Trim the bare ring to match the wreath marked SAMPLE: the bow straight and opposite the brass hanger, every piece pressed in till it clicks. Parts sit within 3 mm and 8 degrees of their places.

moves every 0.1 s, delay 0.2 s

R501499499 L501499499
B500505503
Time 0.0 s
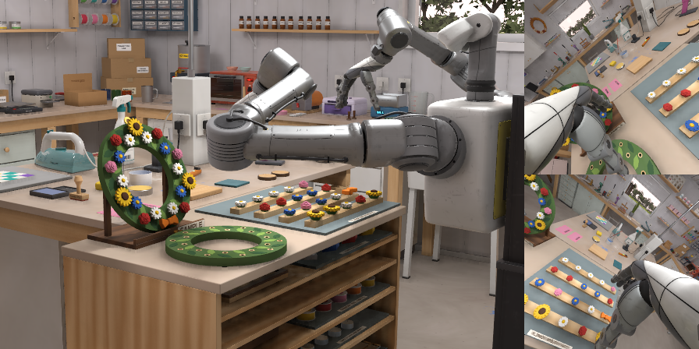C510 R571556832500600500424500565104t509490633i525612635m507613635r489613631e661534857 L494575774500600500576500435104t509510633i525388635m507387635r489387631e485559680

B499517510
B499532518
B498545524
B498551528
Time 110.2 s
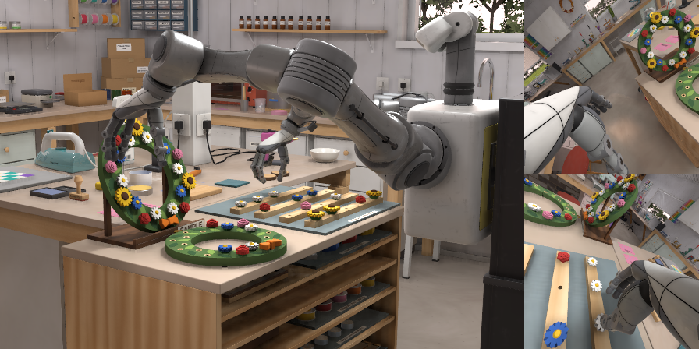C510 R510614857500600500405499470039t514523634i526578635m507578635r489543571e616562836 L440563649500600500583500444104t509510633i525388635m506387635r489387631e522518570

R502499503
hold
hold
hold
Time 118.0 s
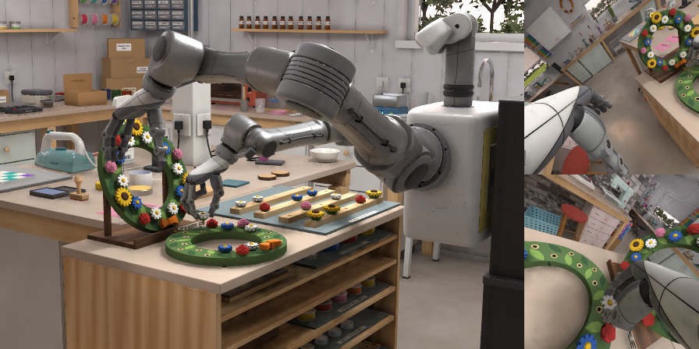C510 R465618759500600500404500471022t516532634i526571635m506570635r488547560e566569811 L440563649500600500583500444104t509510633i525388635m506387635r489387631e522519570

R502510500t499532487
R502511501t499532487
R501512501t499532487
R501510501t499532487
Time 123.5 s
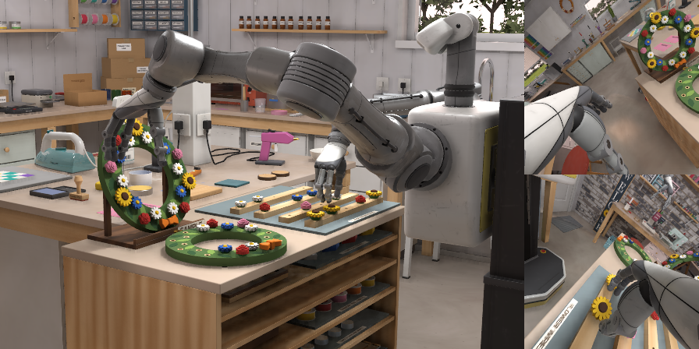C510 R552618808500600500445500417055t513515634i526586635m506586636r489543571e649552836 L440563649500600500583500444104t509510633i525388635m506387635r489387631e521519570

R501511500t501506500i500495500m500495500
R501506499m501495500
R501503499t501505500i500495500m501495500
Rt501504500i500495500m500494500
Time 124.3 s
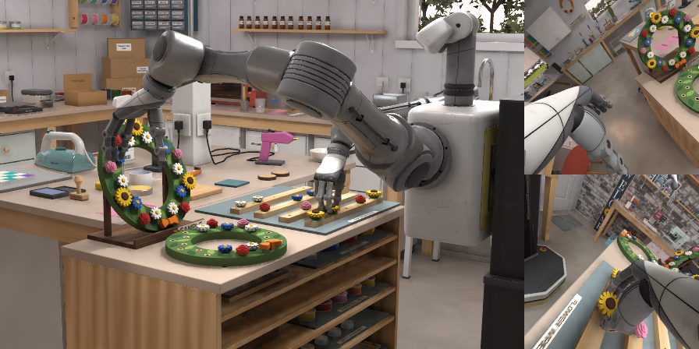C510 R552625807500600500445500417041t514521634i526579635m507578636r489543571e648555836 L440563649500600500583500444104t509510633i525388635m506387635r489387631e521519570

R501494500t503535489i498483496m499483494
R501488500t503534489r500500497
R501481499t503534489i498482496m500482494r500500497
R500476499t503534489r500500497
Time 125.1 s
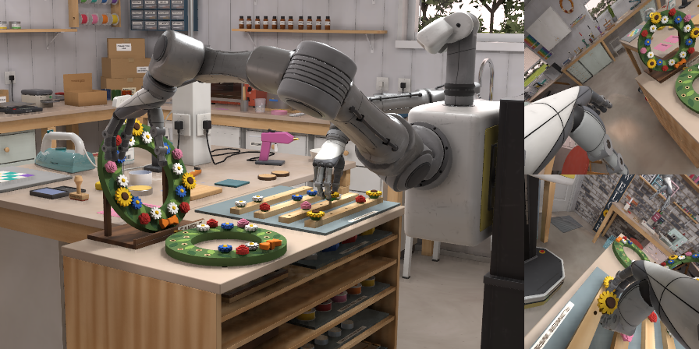C510 R550614806500600500445500417038t514524634i526578635m507577635r489544564e648551836 L440563649500600500583500444104t509510633i525388635m506387635r489387631e521519570

R455495476t503534489r500501498e451510502
R453497474t503534489e450508499
R453498473t503534489r500502499e447510496
R453499473t503534489e448509493 Le497504500
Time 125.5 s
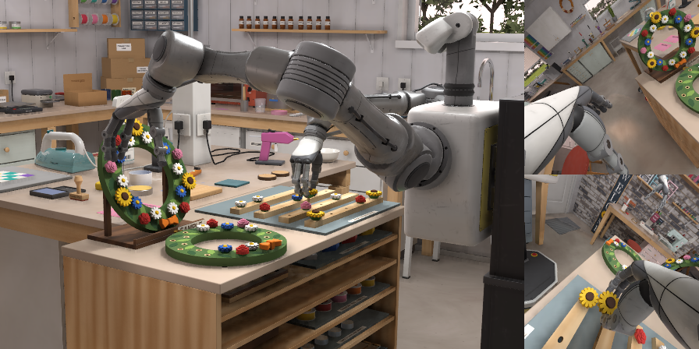C510 R532611798501600499445500416038t514524634i526578635m507577635r489545561e631555837 L440563649500600500583500444104t509510633i525388635m506387635r489387631e521519570

R453499474t503534489
R453500475t503534489
R453499474t503534489
R454499474t503534489
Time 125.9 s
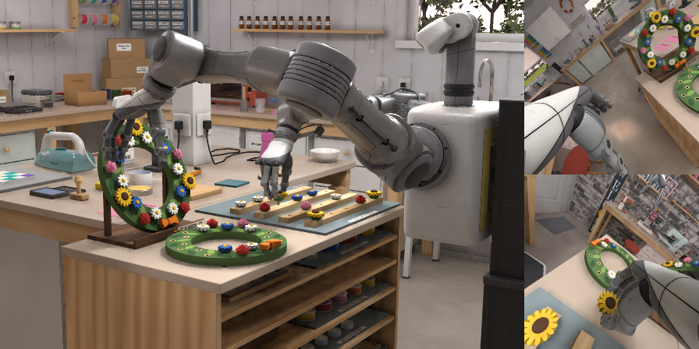C510 R513611788501600499445500416038t514524634i526578635m507577635r489547560e608558835 L440563649500600500583500444104t509510633i525388635m506387635r489387631e521519570

R454499474t502534489e452501477
R453500474t502534489
R453499475t502534489
R454499475t502534489
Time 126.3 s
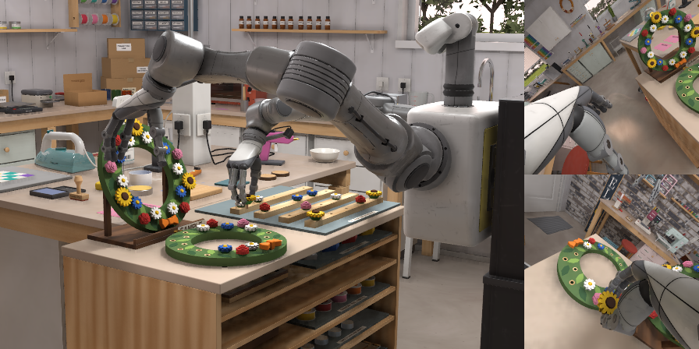C510 R490610775501600499445500416038t514524634i526578635m507577635r489547560e586560826 L440563649500600500583500445104t509510633i525388635m506387635r489387631e522519570

R453500475t502534489
R454501475t502534489
R457503477t502534489e462500457
R463506480t502534489
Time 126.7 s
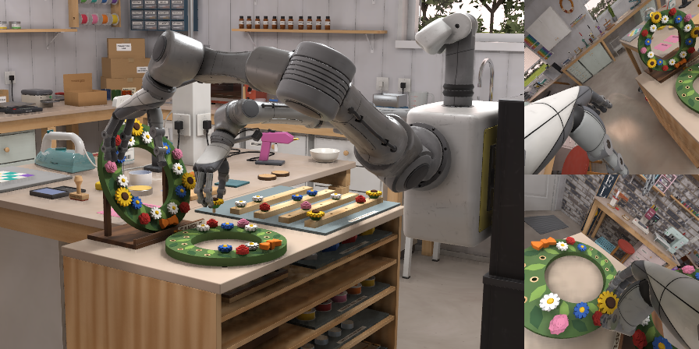C510 R468611764501600499446500416038t514523634i526578635m507577635r489547560e566561812 L440563649500600500583500445104t509510633i525388635m506387635r489387631e522519570

R475506487t502534489
R487506493t502534489
R495503498t502534489
Rt502534489
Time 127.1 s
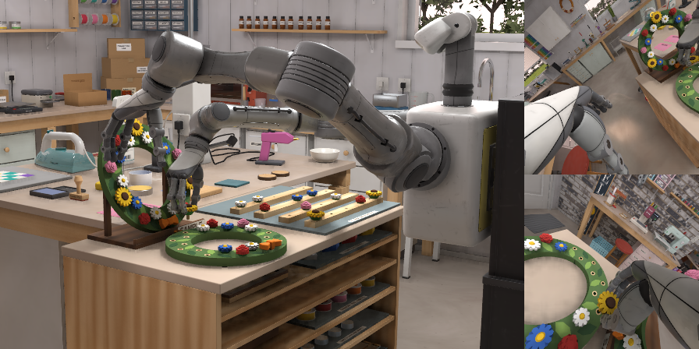C510 R454613756501600499445500416038t514523634i526578635m507577635r489547560e552562795 L440563649500600500583500444104t509510633i525388635m506387635r489387631e522519570

Rt502534489
Rt502534489
Rt502534489
Rt502534489
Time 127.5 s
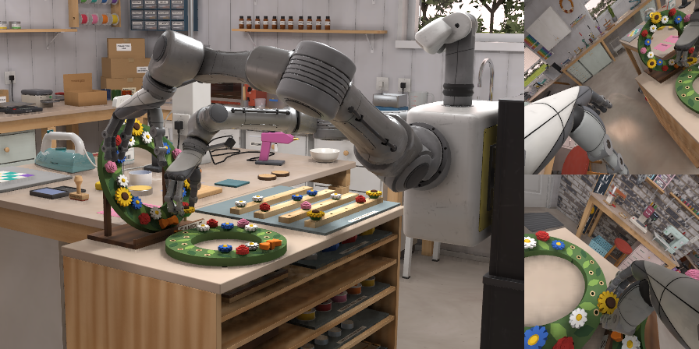C510 R453614756500600500445500416038t514523634i526578635m507577635r489547560e551562793 L440563649500600500583500444104t509510633i525388635m506387635r489387631e522519570

Rt502534489
Rt502534489
Rt502534489
Rt502534489
R502505501t502534489
R503513502t501534489
R503515501t501534489
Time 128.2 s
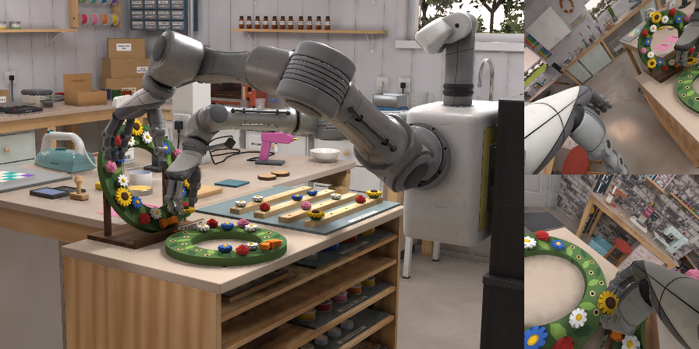C510 R453614756500600500445500416038t514523634i526578635m507577635r489547560e551562793 L440563649500600500583500444104t509510633i525388635m506387635r489387631e522519570

R502514500t501534489
R502511500t501534489
R502509500t501534489
R502510500t501534489
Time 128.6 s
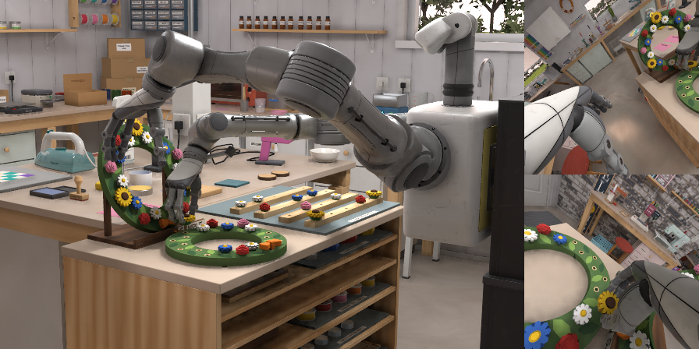C510 R453620756500600500445500416038t514523634i526578635m507577635r489547560e551566793 L440563649500600500583500444104t509510633i525388635m506387635r489387631e522519570

R502512501t501534489
R502511501t501534489
R502511501t501534489
R502512501t501534489
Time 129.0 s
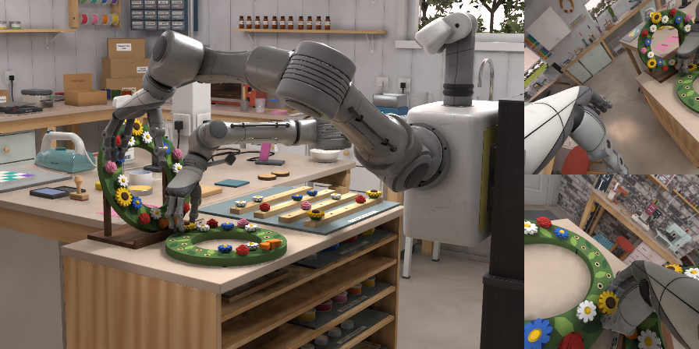C510 R453625756500600500445500416038t514524634i526578635m507577635r489547560e551569793 L440563649500600500583500444104t509510633i525388635m506387635r489387631e522519570

Rt503534489i498483496
Rt503534489
Rt503534489
R502510501t502528492i498486497m499486496
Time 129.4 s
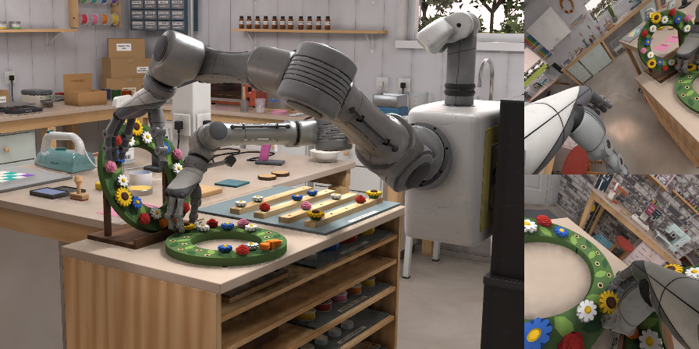C510 R453625756499600500445499416037t514524634i526578635m507577635r489547560e551570792 L440563649500600500583500444104t509510633i525388635m506387635r489387631e521519570

R502506501t501511498i499495499m500494499e500500498
R502501501t500499500i500501500m501500500e500497499
R502499501m501500500
R502498501m500501500
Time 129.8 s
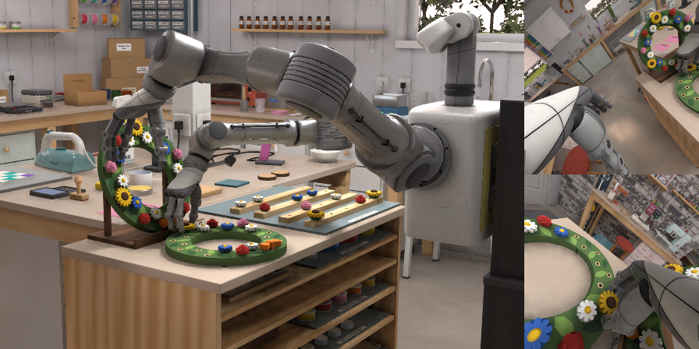C510 R453625756500600500445500416039t514523634i525579635m507578635r489547560e551569792 L440563649500600500583500444104t509510633i525388635m506387635r489387631e521519570

R503494500t500499500i500501500
R503490500t500498500i500502500m499502500
R502484500t499494500i500506500m500505500r500499503
R502478501t500501500i500499500m500501500r501497511
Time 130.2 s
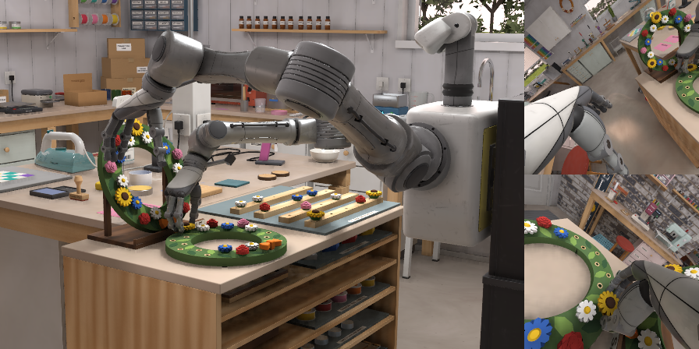C510 R453624756500600500445500416043t514521634i526581635m507580635r489547560e551568793 L440563649500600500583500444104t509510633i525388635m506387635r489387631e522519570

R506478507500502500500t500503500i500498500m500498500
R512480514500504500500t501515498i499492499m500492498r500499505
R520485527500506500500t500501500i500499500m500498500r500500502e519492527
R527490538500508500500t500501500i500499500m500499500e527492535
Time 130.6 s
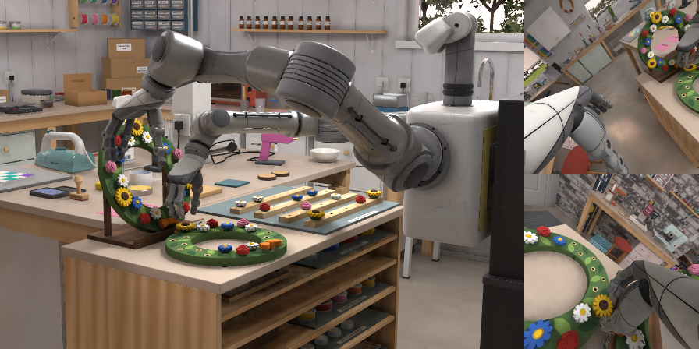C510 R455616758500600500443500418043t514522634i526581635m507581635r490544570e552564795 L440563649500600500583500444104t509510633i525388635m506387635r489387631e522519570

R530495544499509500500t500511498i499493499m500494499r500500498
R531498546499509500500t500498500i500501500m500500501r500499500
R531499548500509500500t499495501i500501501m500502501r500500501
R530500548500509499500e533499526
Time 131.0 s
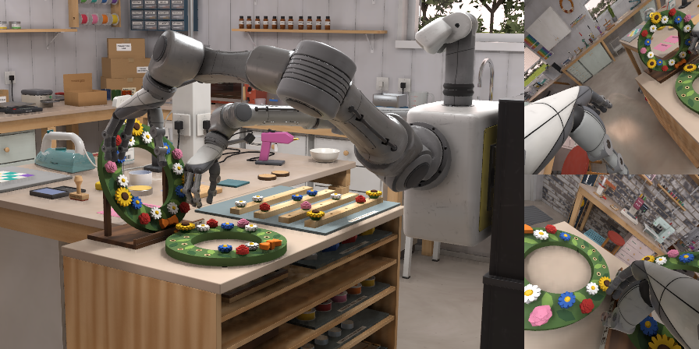C510 R466612775499600500434499425027t516531633i525575634m507575634r490544570e565561810 L440563649500600500583500444104t509510633i525388635m506387635r489387631e522519570

R529500548500509499500e533497523
R528499548500509499500e532496520
R527500550500509500500e529498517
R525499550500509500500 Le495506500
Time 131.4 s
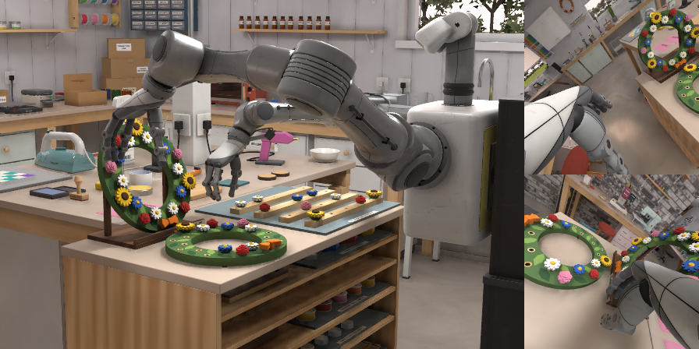C510 R478613796499600500424500435038t514523634i525578636m507578636r490544572e581560823 L440563649500600500583500444104t509510633i525388635m506387635r489387631e522518570

R525500551500509499500
R524499551500509499500
R523499551500509500500e523497509
R522501550500509500500e519497507
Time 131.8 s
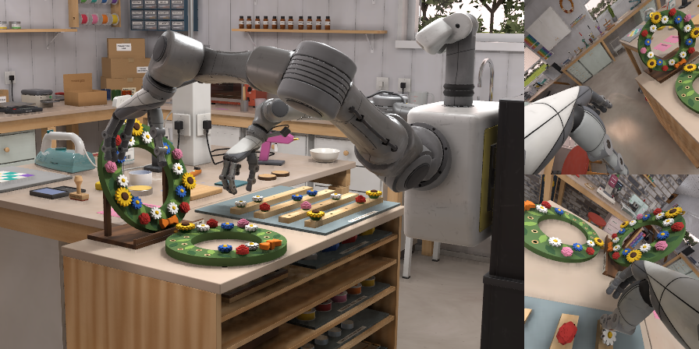C510 R488613815500600500417500445038t514523634i525578636m507578636r490544572e595560830 L440563649500600500583500444104t509510633i525388635m506387635r489387631e522519570

R520503548500509500500e515500505
R518506542500508500500
R512506530501506500500
R507505517
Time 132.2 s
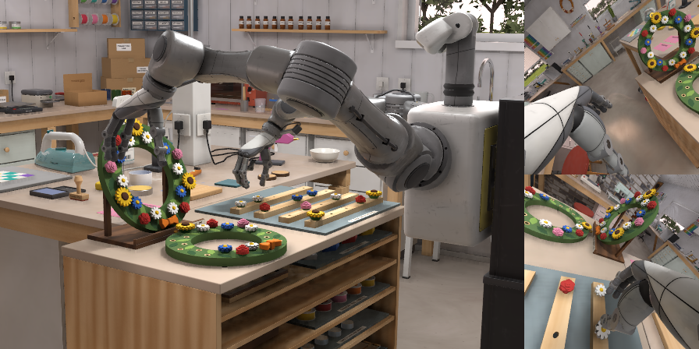C510 R498614839500600499409499458038t514523634i525578636m507578636r490544572e605559834 L440563649500600500583500444104t509510633i525388635m506387635r489387631e522519570

R504503507500501500500
hold
hold
hold
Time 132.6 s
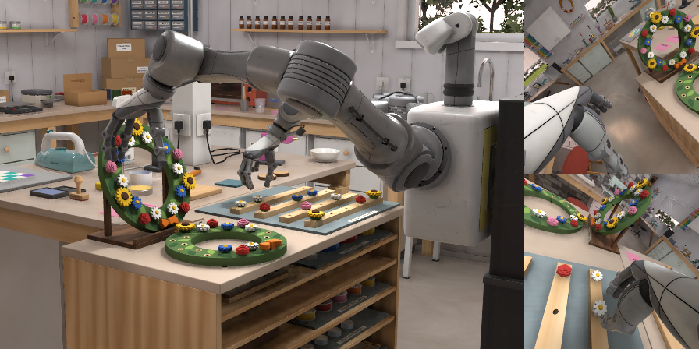C510 R501616846500600499408499462038t514523634i525578636m507578636r490544572e607561834 L440563649500600500583500444104t509510633i525388635m506387635r489387631e522519570

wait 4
R500507499
R500516498
R500518498
R500516499t500502500i500497500m500498500
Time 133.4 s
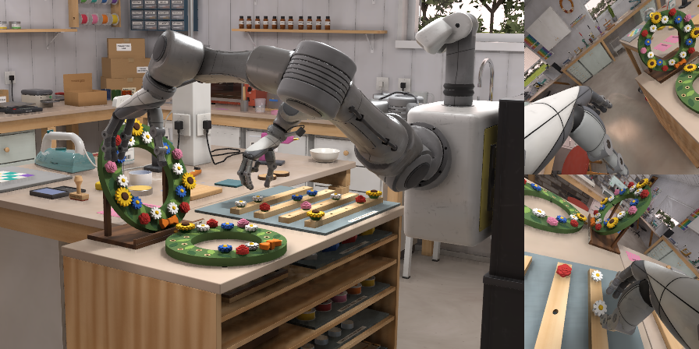C510 R501617846500600500408500462038t514523634i525578636m507578636r490544572e607561834 L440563649500600500583500444104t509510633i525388635m506387635r489387631e522519570

R501512499t501505500i500494500m500495500
R502507499i500494500m500495500
Rt501504500i500494500m500494500
R501500500t501504501i500494500m500494500
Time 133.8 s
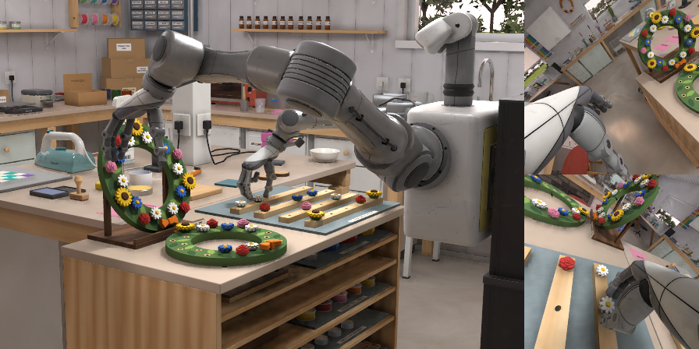C510 R500624845500600500408500462034t514525634i525575636m507576636r490544572e607565834 L440563649500600500583500444104t509510633i525388635m506387635r489387631e522519570

Rt500499500i500499499m500494499
Rt500506498i500495498m500497498r500500499
Rt502521494i499489497m500492497r500500497
R502499500t503527491i498487496m499490495
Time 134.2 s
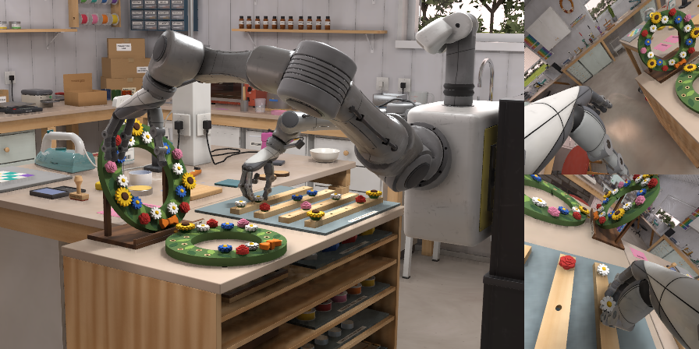C510 R500625845500600500408499462027t515527635i526570636m507571636r490544572e607566834 L440563649500600500583500444104t509510633i525388635m506387635r489387631e522519570

R502493500t502526492i498487496r500500497
R501487500t502525493i498486496m499489496r500500497
R501480500t502524492r500500497
R501476498t502524492i497485495r500500497e497486500
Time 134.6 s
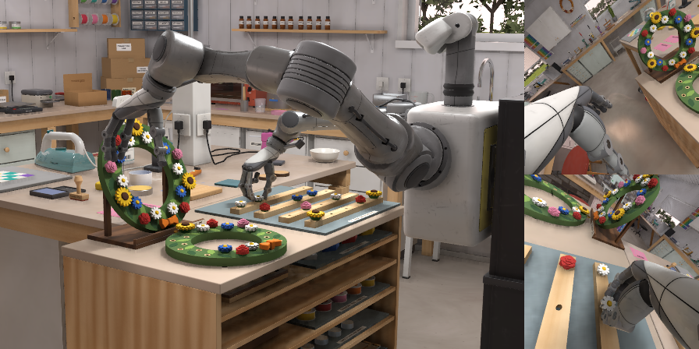C510 R500624845500600500408500462024t515530634i526570636m506569635r490544568e607565834 L440563649500600500583500444104t509510633i525388635m506387635r489387631e522519570

R498476492t502524492r500500497
R494480484t502524492r500501497
R488485471t502524492r500501497
R483489460t502524492
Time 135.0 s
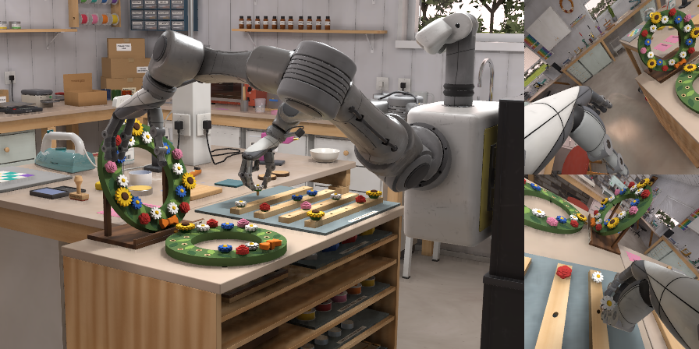C510 R500615844499600500408499462023t515530634i526570636m506569635r490544564e607560834 L440563649500600500583500444104t509510633i525388635m506387635r489387631e522519570

R481493453t502524492r499501498
R480497451500500500500t502527490i497483494m500489495e481496493
R479499450t503531489i497481494m500487495r500502499
R479499450t503534487i497479493m500486494
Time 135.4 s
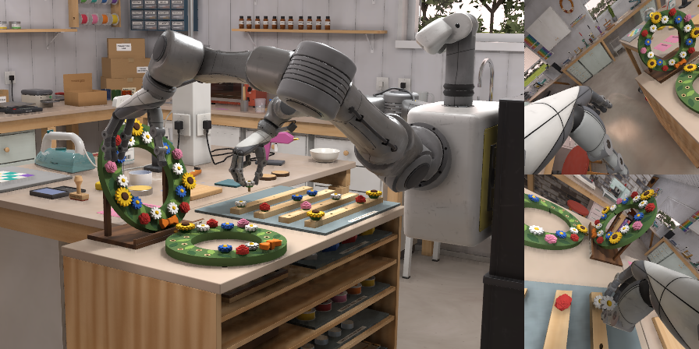C510 R493611828500600500407500462023t515530634i526570636m506569635r489545561e603558833 L440563649500600500583500444104t509510633i525388635m506387635r489387631e522519570

R480499450t503530489i497481494m500487495
R480499450t502527490i497483494m500489496
R480499451t501524492i497485495m501491497
R480499451t501524492e471500484
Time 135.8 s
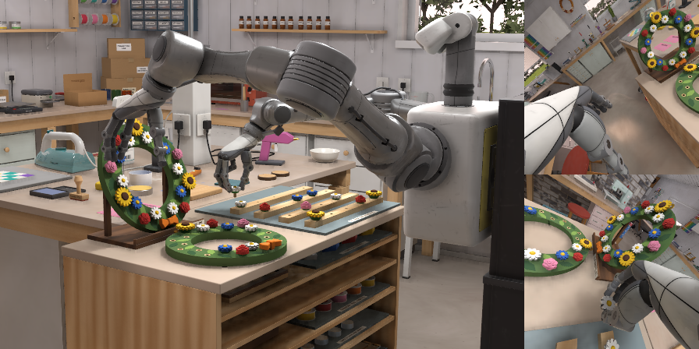C510 R483610806500600500407500462022t515530634i527569636m506568635r489547560e593557829 L440563649500600500583500444104t509510633i525388635m506387635r489387631e522519570

R480500451t501524492e469498481
R480499450t502526491i497484494m499489495
R480499451t502526491
R479499451t502524492i496484495m500490496
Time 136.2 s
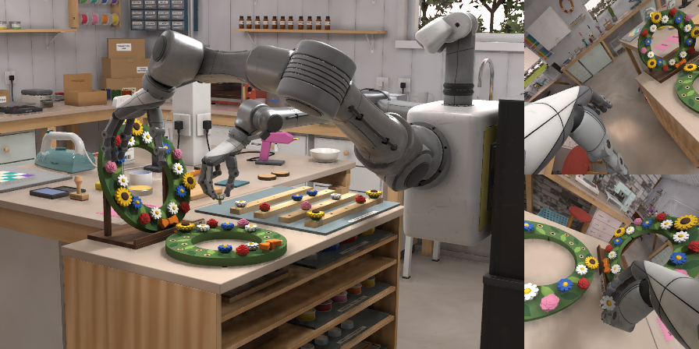C510 R473611785500600500407500462023t515530634i527570636m507569635r489547560e580557822 L440563649500600500583500445104t509510633i525388635m506387635r489387631e522519570

R480500451t502527490i496483494m500489495
R480501452t503531489i496481494m500488495
R482504455t503534487i497479493m500486494e472503470
R485507461t503534487
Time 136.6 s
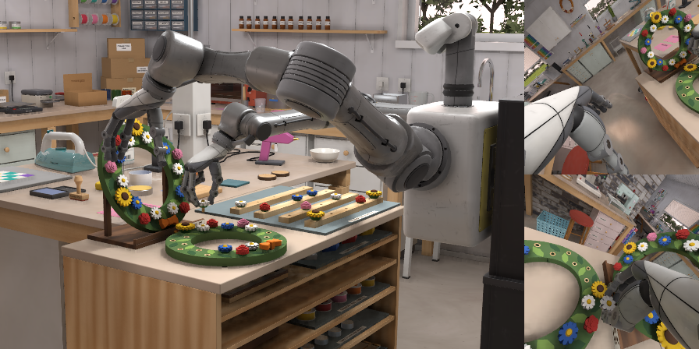C510 R463611763500600500407500462023t515530634i526570636m507568635r489547560e566558812 L440563649500600500583500444104t509510633i525388635m506387635r489387631e522519570

R490507474t503534487
R495506486t503534486i496480492
R499503495t503531488i496481493m499488495
Rt502524492i496485495m499491497
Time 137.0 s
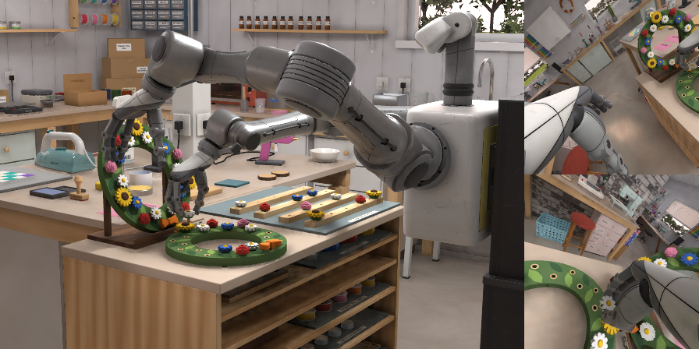C510 R455614746501600500407501462022t515530634i527569636m507568635r489547560e556560801 L440563649500600500583500444104t509510633i525388635m506387635r489387631e522519570

Rt502524492
R502499500t502524492
Rt502524492m500491496
Rt502524492
